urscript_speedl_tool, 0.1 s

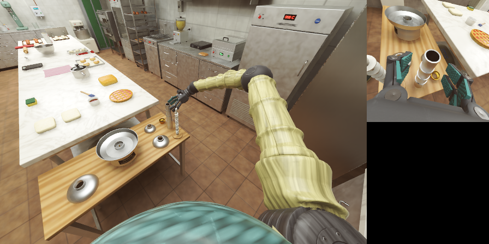R -94 622 831, -78 60 -19, -24 0 97, 80. Camera 864, 0 69 72, 100 0 0

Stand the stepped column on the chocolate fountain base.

speedl(in_tool([0.061, 0.008, 0.085, 0.00, 0.00, 0.00]), a=5)
rq_move(73)
